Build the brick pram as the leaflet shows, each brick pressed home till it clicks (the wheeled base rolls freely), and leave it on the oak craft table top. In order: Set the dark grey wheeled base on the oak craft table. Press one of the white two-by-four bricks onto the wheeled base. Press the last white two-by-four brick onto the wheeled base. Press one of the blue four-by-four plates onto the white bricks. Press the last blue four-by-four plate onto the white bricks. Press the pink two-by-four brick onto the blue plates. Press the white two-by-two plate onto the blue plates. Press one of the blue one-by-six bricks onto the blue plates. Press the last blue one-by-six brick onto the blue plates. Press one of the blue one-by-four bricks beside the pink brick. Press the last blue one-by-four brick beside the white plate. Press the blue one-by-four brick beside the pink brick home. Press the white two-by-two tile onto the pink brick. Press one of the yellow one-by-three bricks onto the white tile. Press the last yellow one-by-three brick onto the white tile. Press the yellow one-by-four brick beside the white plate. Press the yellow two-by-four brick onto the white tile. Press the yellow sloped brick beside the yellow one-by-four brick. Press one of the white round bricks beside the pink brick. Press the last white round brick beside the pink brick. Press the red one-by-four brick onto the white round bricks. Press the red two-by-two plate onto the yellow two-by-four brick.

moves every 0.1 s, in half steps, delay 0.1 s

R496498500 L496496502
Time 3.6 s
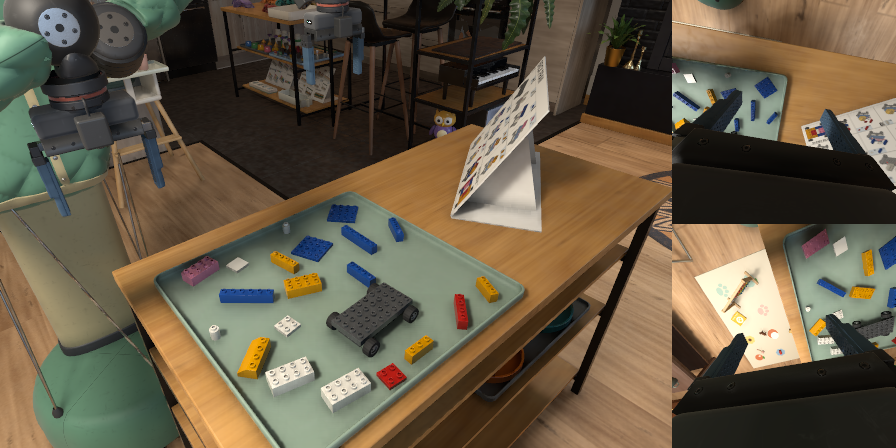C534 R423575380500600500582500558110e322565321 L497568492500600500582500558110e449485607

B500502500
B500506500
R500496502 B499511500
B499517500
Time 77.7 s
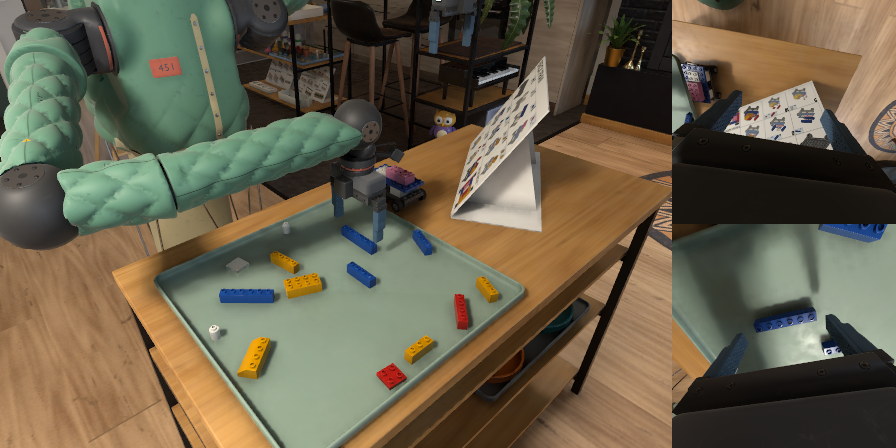C534 R507629439500600500563500422110e395576381 L571568550500600500582500558110e522485664

R496536498
R498540498
R498528500
R498512500
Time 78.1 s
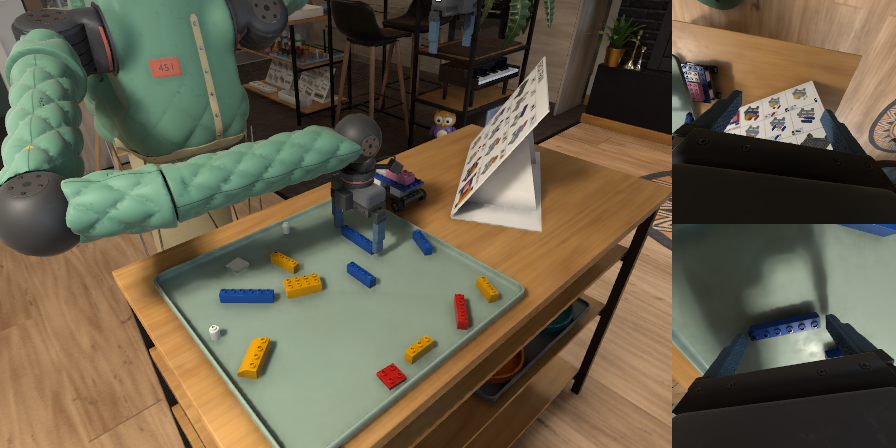C534 R507636439500600500563500423110e395580381 L571568550500600500582500558110e522485664

hold
hold
R498498500500502500460
R498498500500502500460
R498498502500500498460
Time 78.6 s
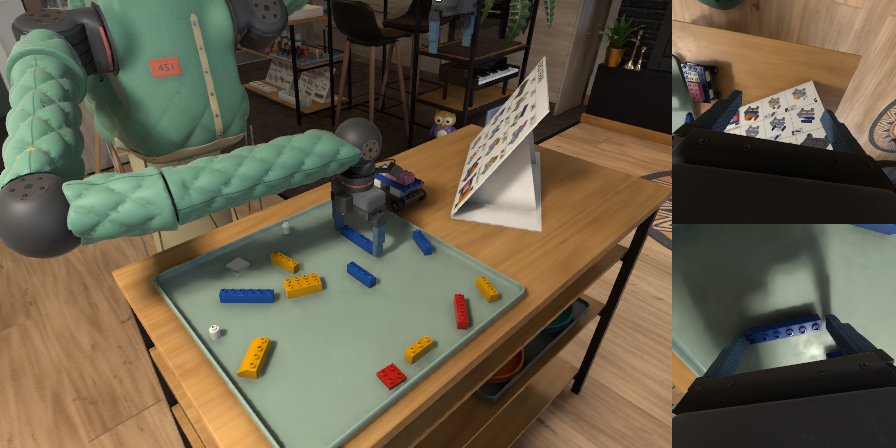C534 R507637439500600500563500422110e395581381 L571568550500600500582500558110e522485664

R498496502500500498460
R496496500500500500490
R496498500500500500490
R500486502500500500490
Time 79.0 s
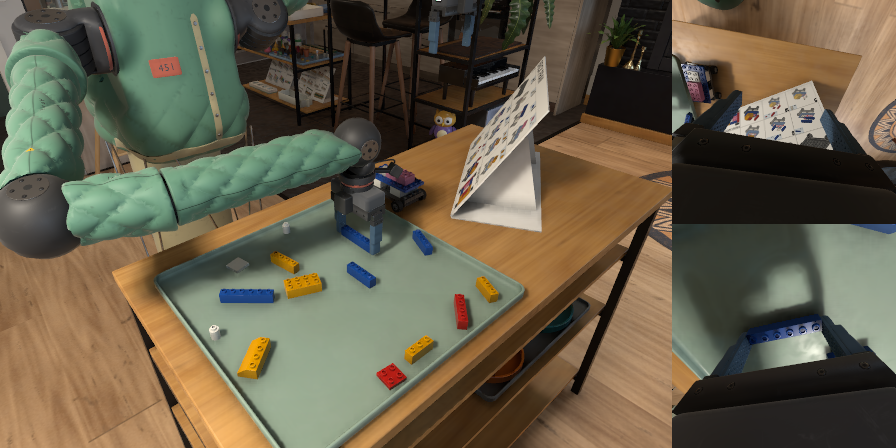C534 R507637439500600500563500422095e394581381 L571568550500600500582500558110e522485664

R501466506
R507452525
R518448554
R530452580498498500500
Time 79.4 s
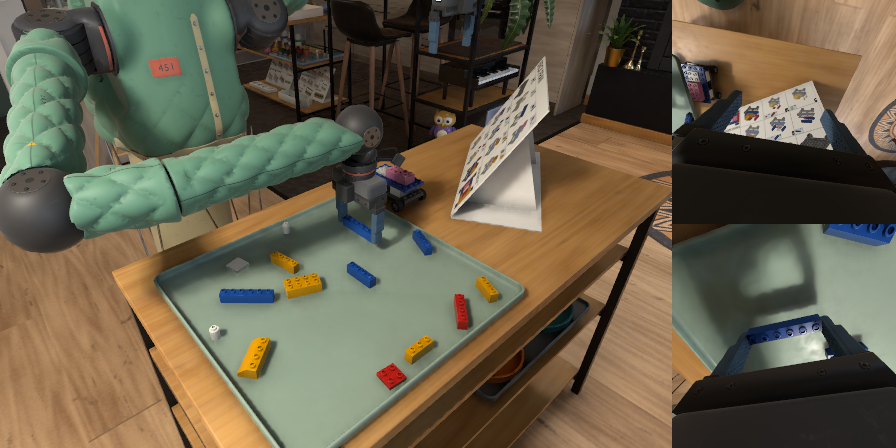C534 R509630442500600500563500422095e396578382 L571568550500600500582500558110e522485664

R533460588
R534464592
R533464590
R533464590
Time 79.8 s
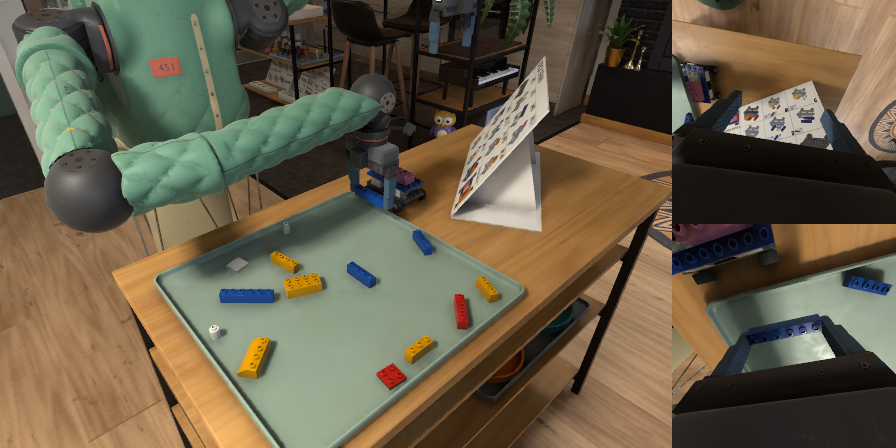C534 R516622461500600499563500422095e411575388 L571568550500600500582500558110e522485664

R531468582502498500500
R530472578
R523480565
R515490546500500498500
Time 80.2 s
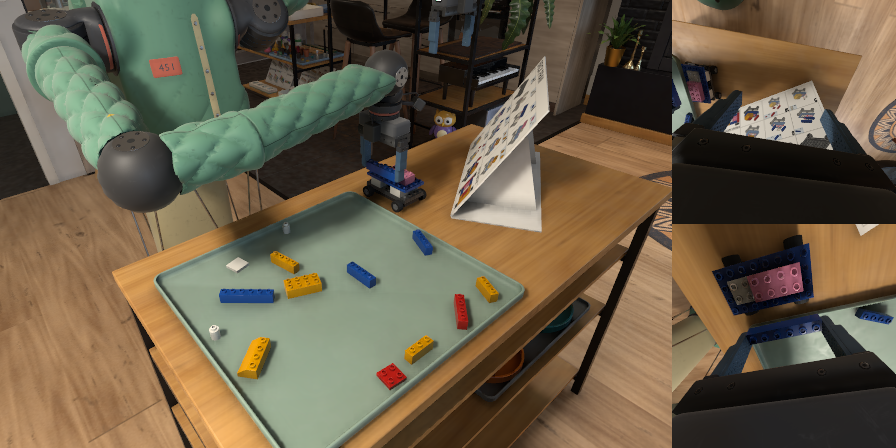C534 R523617478499600500564500423095e425572397 L571568550500600500582500558110e522485664

R509500531
R502504514
R499502506
hold
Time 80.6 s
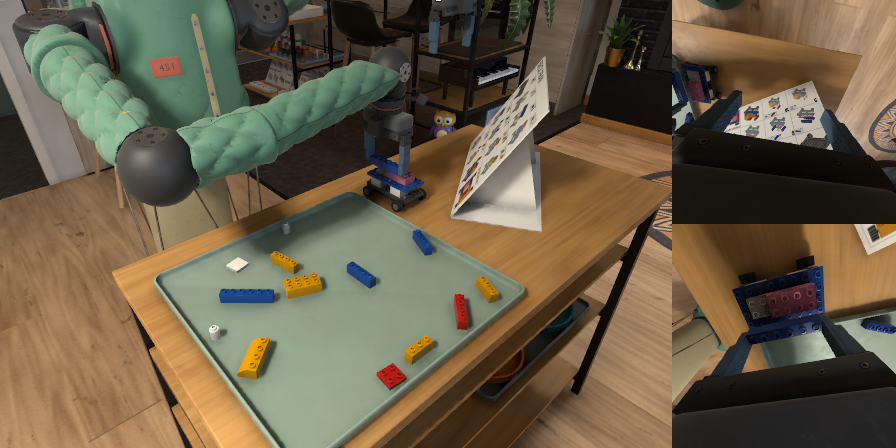C534 R525617483500600500564500423095e430572401 L571568550500600500582500558110e522485664

hold
R500506500
R500516500
R500520500
R498516500
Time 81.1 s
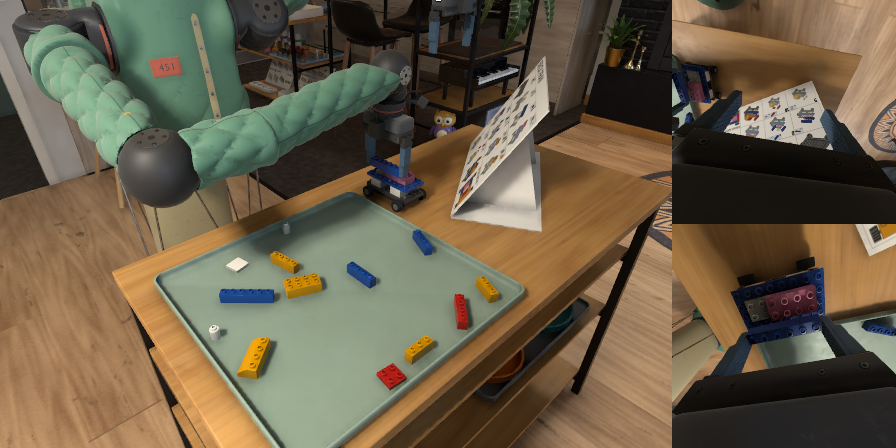C534 R526619484500600500564500423095e430573401 L571568550500600500582500558110e522485664

R498512500
R498508502
R498504502
R498502502
